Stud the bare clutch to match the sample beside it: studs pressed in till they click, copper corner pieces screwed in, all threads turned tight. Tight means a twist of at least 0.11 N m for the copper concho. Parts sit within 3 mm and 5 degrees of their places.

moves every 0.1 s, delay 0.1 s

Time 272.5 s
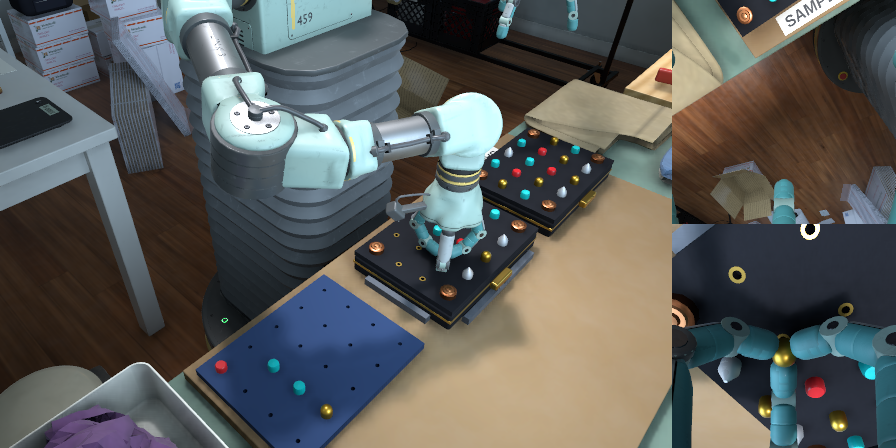C541 R541650401500600500525500597010t500487632i512507632m488507632e474584380 L589591500500600500429500430142t500582647i571459647m429459647e609550565

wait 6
R498499500
hold
hold
Rt500502499i497498498m503498498
Rt500499500i500499500m501500500
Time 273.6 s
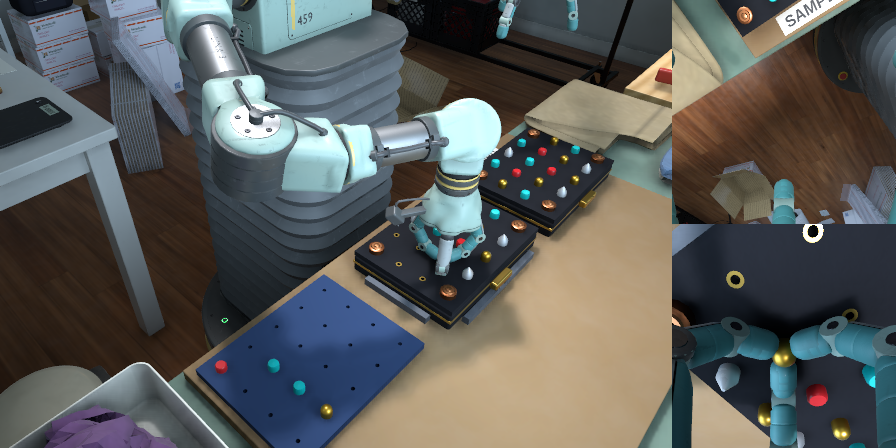C541 R541651401500600500525500597011t500487632i512507632m488507632e474585380 L589591500500600500429500430142t500582647i571459647m429459647e609550565

Rt500498500i501501500m499501500
Rt500497500i503502500m498502500
Rm498501500
Rm498501500
Rt500499500
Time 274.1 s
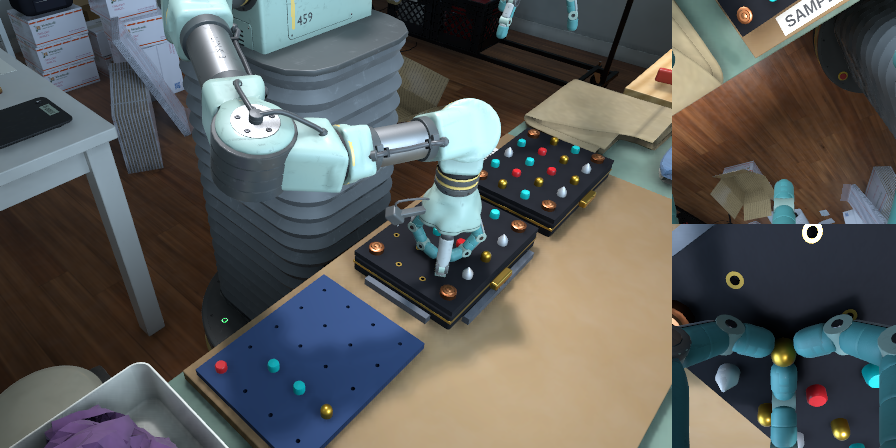C541 R541651401500600500525500597017t500484632i515508632m485508632e474585380 L589591500500600500429500430142t500582647i571459647m429459647e609550565

Rt500499500
R499497500t500498500
R499493500
R499491500t500505501i497498501m504498501
Rt500505501
Ri496498500m504498500
Rt500505500i496498500m505497500
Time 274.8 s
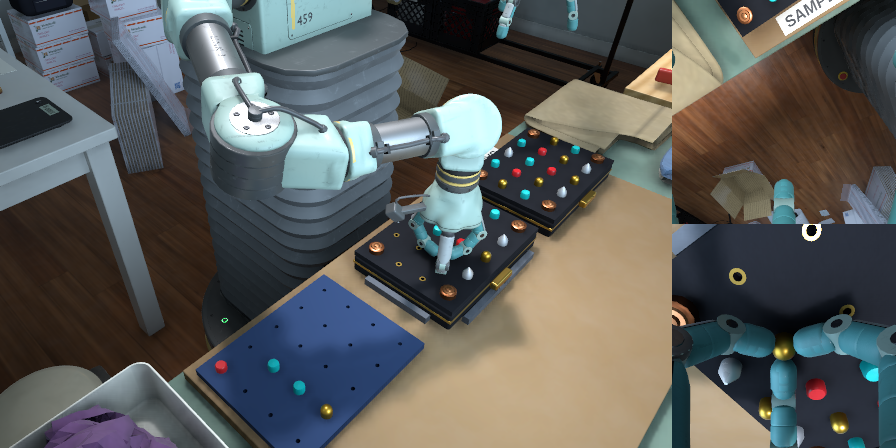C541 R541649401500600500525500597012t500486633i513507633m487507633e474584379 L589591500500600500429500430142t500582647i571459647m429459647e609550565

Rt500500499i495498500m501500499
Rt500503497i496498497m505497496
R498500500t500503497i496497496m506497495
R498503500
R497508501
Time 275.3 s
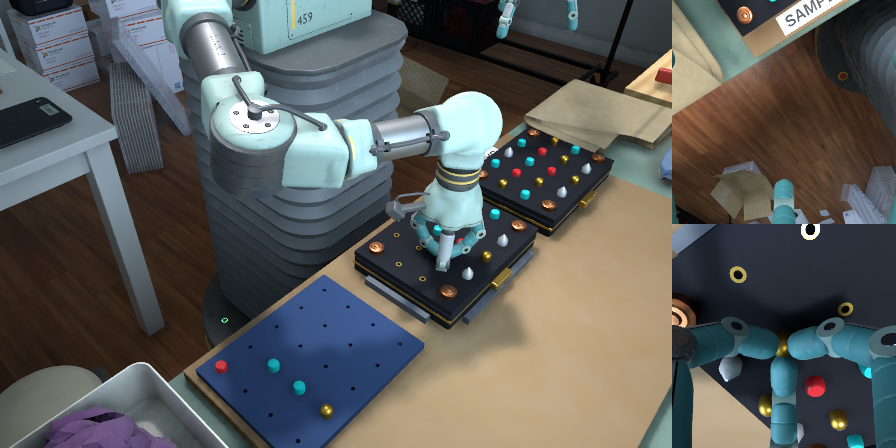C541 R541649401500600500525500597009t500487632i510506632m489507632e474583379 L589591500500600500429500430142t500582647i571459647m429459647e609550565

R496515501t500504498i495497497m506496497
R496517502i494497496m506496496
R496517501t500505497i493496496m507495495
R496516501t500506497m508495495
Ri492496497m509495496
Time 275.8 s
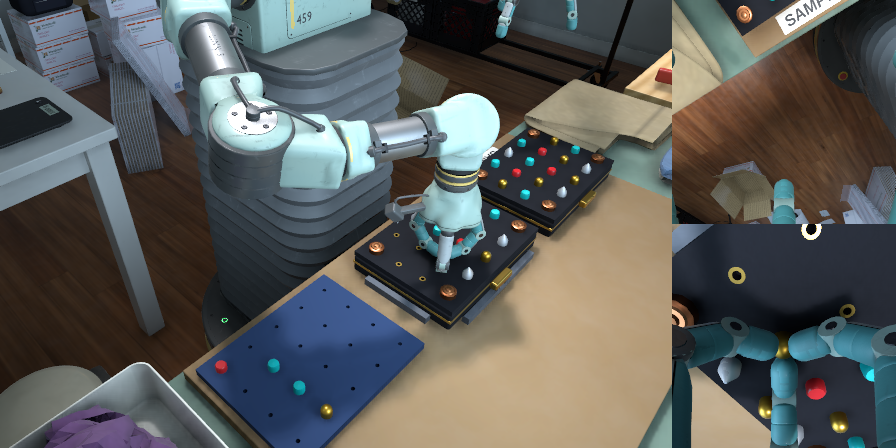C541 R541650401501600499525500597010t500487630i511506630m489507631e474584379 L589591500500600500429500430142t500582647i571459647m429459647e609550565

Rt500507498i491495496m510494496
hold
Rt500508498i490494495m511493494
R496509501t500504499i495497498m506496497
R497500501t500500501i499500500m500500499
R495491499t500498500i501501500m499501499
R490481496t500497500i503501500m498501499
